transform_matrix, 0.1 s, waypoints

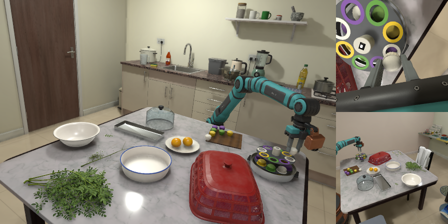R 698 656 155, 0 0 -100, -65 76 0, 39. Base. Camera 1876 662 654, -79 -51 -34, -57 82 9
matrix: -0.763 -0.647 -0.001 0.698 -0.647 0.763 0.005 0.656 -0.002 0.004 -1.000 0.155; gripper: 0.039
base: 0.000 0.000 0.000

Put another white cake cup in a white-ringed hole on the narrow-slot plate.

matrix: -0.763 -0.647 -0.001 0.697 -0.647 0.763 0.005 0.656 -0.002 0.004 -1.000 0.147; gripper: 0.037
base: 0.000 -0.001 0.000
